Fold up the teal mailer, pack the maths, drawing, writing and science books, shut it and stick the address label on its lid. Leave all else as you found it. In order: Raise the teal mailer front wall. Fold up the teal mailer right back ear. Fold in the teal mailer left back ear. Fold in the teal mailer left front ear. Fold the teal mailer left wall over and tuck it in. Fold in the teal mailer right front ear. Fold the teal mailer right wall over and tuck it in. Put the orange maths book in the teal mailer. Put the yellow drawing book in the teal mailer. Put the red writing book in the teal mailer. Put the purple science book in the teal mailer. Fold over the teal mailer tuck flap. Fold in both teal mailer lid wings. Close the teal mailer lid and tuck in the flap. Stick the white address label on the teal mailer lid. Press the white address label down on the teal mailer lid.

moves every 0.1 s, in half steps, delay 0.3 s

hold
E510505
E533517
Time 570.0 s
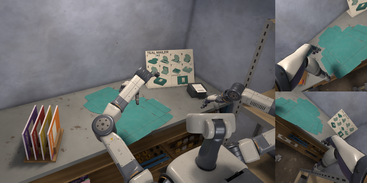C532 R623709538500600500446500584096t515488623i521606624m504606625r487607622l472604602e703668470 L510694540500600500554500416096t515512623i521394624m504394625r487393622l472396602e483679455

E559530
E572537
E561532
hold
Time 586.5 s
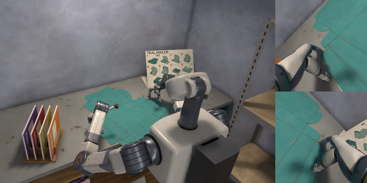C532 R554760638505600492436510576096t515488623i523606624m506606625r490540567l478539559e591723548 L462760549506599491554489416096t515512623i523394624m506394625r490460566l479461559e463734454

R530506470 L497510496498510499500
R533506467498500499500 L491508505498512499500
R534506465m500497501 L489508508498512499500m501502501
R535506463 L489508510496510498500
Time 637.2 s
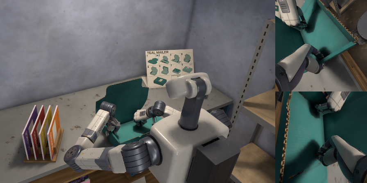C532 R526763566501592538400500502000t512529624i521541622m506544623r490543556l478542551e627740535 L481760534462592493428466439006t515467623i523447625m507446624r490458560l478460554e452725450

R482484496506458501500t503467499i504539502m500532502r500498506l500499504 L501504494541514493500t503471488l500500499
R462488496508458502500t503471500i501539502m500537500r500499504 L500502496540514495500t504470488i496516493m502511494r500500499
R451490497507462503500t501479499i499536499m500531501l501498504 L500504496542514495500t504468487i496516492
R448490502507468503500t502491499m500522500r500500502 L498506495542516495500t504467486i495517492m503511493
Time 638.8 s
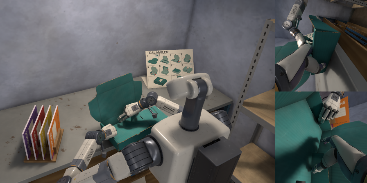C532 R508755569473586543415500447096t514488623i524606624m506606626r490540566l478539560e616731545 L480761535480571568413519455003t516467623i524449626m506450624r489456556l478458552e449731415

Li494522489m498517489r500500499l500500499
Rt500501501
hold
Rt500501500
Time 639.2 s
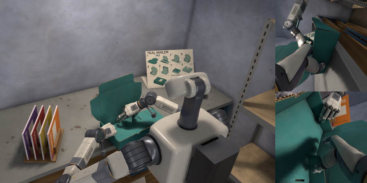C532 R506757572474587542415500447096t515487623i524606624m506606626r490540566l478539560e614731545 L479761537481572566413518454003t516467623i524448626m506449625r490456557l478458551e449731416

R497504501500498500500t500501500 L500506500
R504502491500488500500 L500504500500498500500
R512504479500478500500 L501504503500494500500
R516504470500470500500 L501502503500492500500
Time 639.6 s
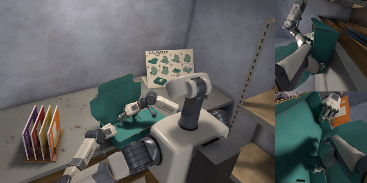C532 R507756571473587542415500447096t515488623i524606624m506606626r490540566l478539560e614731545 L480761536480572567413518455003t516466623i523448626m507449625r490456556l478458551e449731415

R516504470500470500500 L501500503500492500500
R511502481500480500500 Lm497518488
hold
R501500498500498500500 L499500502
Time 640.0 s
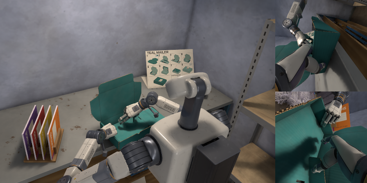C532 R508756568468586539422500437096t516488623i524606624m506606626r490540566l478539560e616731545 L480761536478572566414518452003t515466623i523448626m507449625r490456556l478458551e450732415

hold
R500500500t499500500
hold
hold
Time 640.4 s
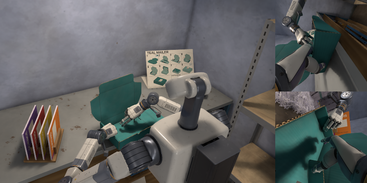C532 R510756565465586536428500430096t515488623i524606624m506606626r490540566l478539560e618730545 L480761536476572565415518450003t515467623i523449626m507449625r490456556l478458551e451733415

L503500499
hold
Li495521489m497518487
L501500498
Rt500500501
hold
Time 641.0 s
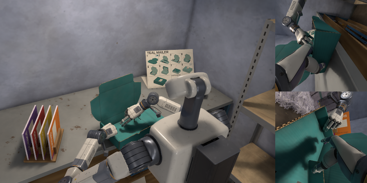C532 R510756565465586536428500430096t515488623i524606624m506606626r490540566l478539560e618730545 L480761536476572565415518450003t515467623i523449626m507449625r490456556l478458551e451733415

hold
hold
L502514501501498498500
L502528501501496498500
L502542501
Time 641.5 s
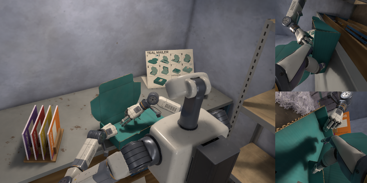C532 R510756565465586536428500430096t515487623i524606624m506606626r490540566l478539560e618730545 L480761536476572565415518450003t515467623i523449626m507449625r490456556l478458551e451733415

L502556501m498517489
R496504505499498497500 L501564498
L501568498
R492506507 L501570498
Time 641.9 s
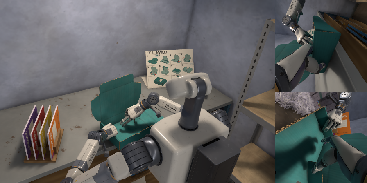C532 R510756565465586536428500430096t515487623i524606624m506606626r490540566l478539560e618730545 L480761536475571566416519448003t515467623i523449626m507449625r490456556l478458551e452734415

R490506506498498499500
R479506508 L501562498
R466506511 L500554500
R456508515 L500552500
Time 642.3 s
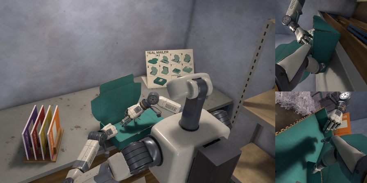C532 R510755564465586536429501430096t515487623i524606624m506606626r490540566l478539560e617730546 L480761536475570567417520448003t515467623i523449626m506449625r490456556l478458551e452734415

R454506518 L500550500
R455504521t500501500
R458506524
R463504527
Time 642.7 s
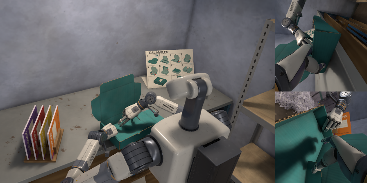C532 R506756565465587535430500429096t515487623i524606624m506606626r490540566l478539560e612730546 L480761536475571566417519448003t515467623i523449626m506449625r490456556l478458551e451734415

R470506526
R480504519
R493506510t497502500 L500548500
R517504492t493503500 L500538500
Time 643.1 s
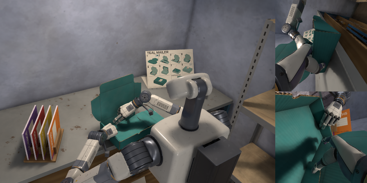C532 R498756568465587535430500429096t516488623i524606624m506606626r490540566l478539560e604729547 L480761536475571566417519448003t515467623i523449626m506449625r490456556l478458551e452734415

R543504478t493502500 L500526500
R571502476t495499499 L500514500
R581496483t498497500 L500504500
R557466491t501499501 L500502500
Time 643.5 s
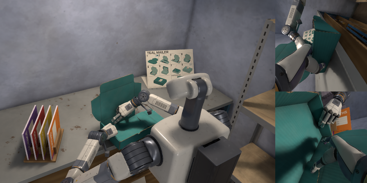C532 R496756570465587535429500429096t519487622i524606624m506606626r490540566l478539560e603729547 L480761536475571566417519448003t515467623i523449626m506449625r490456556l478458551e451734415

R524434496
R501414498
R497416501
R499446502
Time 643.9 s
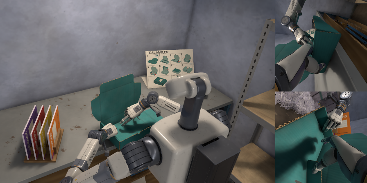C532 R510754565465587535429500429096t514487623i524606624m506606626r490540566l478539560e618730546 L480761536475572564416518448003t515467623i523449626m505448625r490456556l478458550e451734415

hold
R500500500
hold
hold
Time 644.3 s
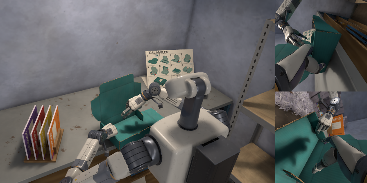C532 R510739565465587535430500429096t515487623i524606624m506606626r490540566l478539560e616724550 L480761536476572565416518448003t515467623i523449626m505448625r490456556l478458550e451734415

hold
L500516500503502499500
L502530501
L502542501500500500500
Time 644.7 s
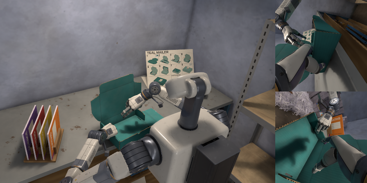C532 R511739565465587535430500429096t515487623i524606624m506606626r490540566l478539560e616724550 L480761536476572565416518448003t515467623i523449626m505448625r490456556l478458550e451734415

L502554501495496502500
L502560501490492506500
L503564499486488511500
L503564499482484514500
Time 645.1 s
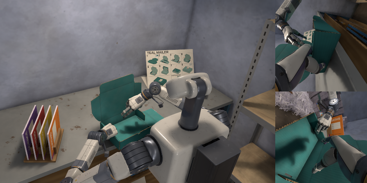C532 R511738564465587535430500429096t515487623i524606624m506606626r490540566l478539560e616724550 L480761536476571566416519449003t515467623i523449626m506449625r490456556l478458550e451734415

L501566498482482514500
L499566497482484514500
L497562496485486513500
L495548496491496505500
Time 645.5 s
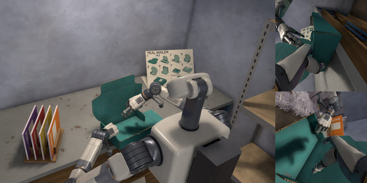C532 R511738564465587535430500429096t515487623i524606624m506606626r490540566l478539560e616724550 L480761536467572561420512442003t515466623i523449626m506448625r490456555l478458550e455738417

L494530495500508496500
L494514495508518488500
L494502495512520484500
R497500501 L495500497510514487500
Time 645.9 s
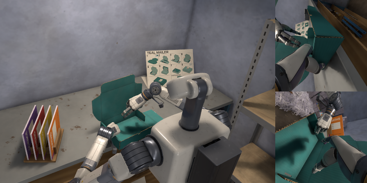C532 R511738565465587535430500429096t515487623i524606624m506606626r490540566l478539560e616724550 L480762536458573553424504435003t513467623i523450625m505449624r489457553l477458550e458741420

hold
hold
hold
hold
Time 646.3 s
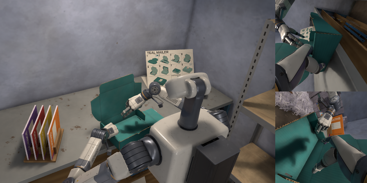C532 R510739565465587535430500429096t515487623i524606624m506606626r490540566l478539560e616724550 L480761536471573562418514445003t514467623i523449625m505449624r490456555l478458550e453736416

hold
hold
Re490518489
Re478536476
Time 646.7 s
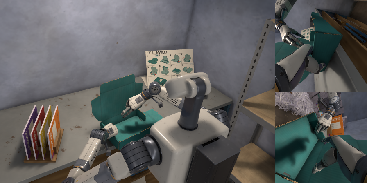C532 R510739565465587535430500429096t515487623i524606624m506606626r490540566l478539560e616724550 L480761536471573562418514445003t514467623i523449625m505449625r490456555l478458550e453736416

Re469546468
Re465544466
Re473532474
hold
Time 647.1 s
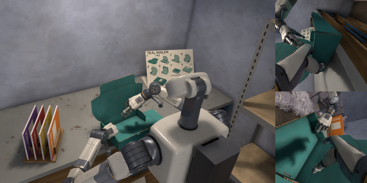C532 R510739565465587535430500429096t515487623i524606624m506606626r490540566l478539560e614727548 L480761536471573562418514445003t514467623i523449625m505449625r490456555l478458550e453736416

hold
hold
R520498496496502498500 L499500497500506500500
R544494490490508498500 L499500493501510498500
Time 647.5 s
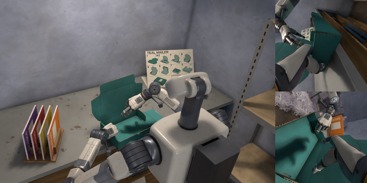C532 R510739565465587535430500429096t515487623i524606624m506606626r490540566l478539560e609733543 L480761536471573562418515445003t514467623i523449625m505449625r490456555l478458550e453736416

R576492485485512495500 L498500490501514498500
R593490482481516493500 L498500490503514499500
R604488480479518492500
R605488479477518493500
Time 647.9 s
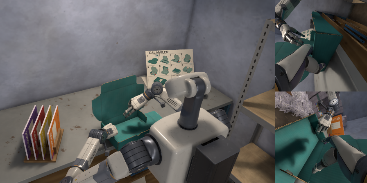C532 R516738564467589533427498431096t515487623i524606624m506606626r490540566l478539560e612733543 L480761535474573563415515449003t514467623i523450625m505448625r490456556l478458550e451734415

R608492478477518493500
R610498477477518492500e592496468
R610506479477518492500 L502500501500500500500
R607514479477518492500
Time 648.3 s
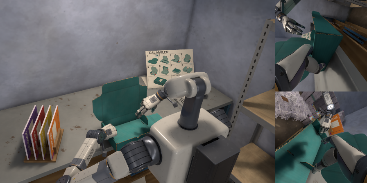C532 R536736559474594523420492441096t515487623i524606624m506606626r490540566l478539560e628734540 L480761534477573565413515453003t514467623i523450625m505448625r490456556l478458550e449731414

R607520479477518492500 L500500500
R607524479477518492500
R604524480477518493500e587484433
R600524481479516492500e573488430
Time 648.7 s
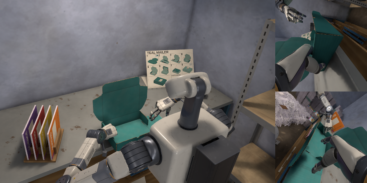C532 R555737555480597513413489451096t515487623i524606624m506606626r490540566l478539560e647732533 L480761534477573565413514453003t514467623i523450625m505448625r490456556l478458550e449731415

R583520484483512494500
R561514489487510494500
R531508495 Lt505462481m499518488
R512504499
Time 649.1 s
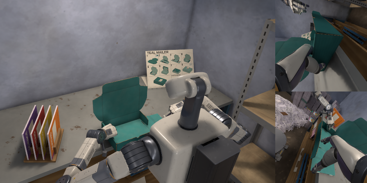C532 R578742550486599500407486465096t515487623i524606624m506606626r490540566l478539560e664729520 L480761534477573565413514453003t514467623i523450625m505448625r490456556l478458550e449731415

hold
hold
L500498500t502479493i498511496m499509495
L500496500t501500500i500501500m500501500
L500492500t500502500i500498500m500498500
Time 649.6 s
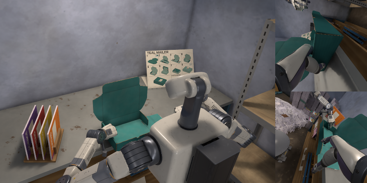C532 R584743549487599496406487469096t515487623i524606624m506606626r490540566l478539560e669729513 L480761534477573565413514453003t514467623i523450625m506448625r490456556l478458550e449731415

L500492500t500504500i500495500m500496500
Lt500507500i499487499m500488499r500501502l500501501
Lt501507500i499486499m500488499r500503504l501502505
Lt501502500i500491499m501493500r500502506l501501504
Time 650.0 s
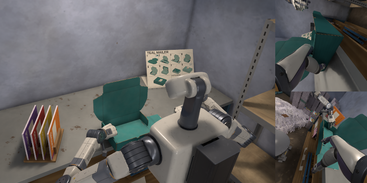C532 R584743549487599496406487469096t515487623i524606624m506606626r490540566l478539560e669729514 L480761534477573565413515453007t514469624i524448626m506447626r490457556l478458551e449731415

Lt501496501i500497501r500501503l501502504
Li501500501r500500502l501501504
Li500501500r500500502l501501504
L500496500
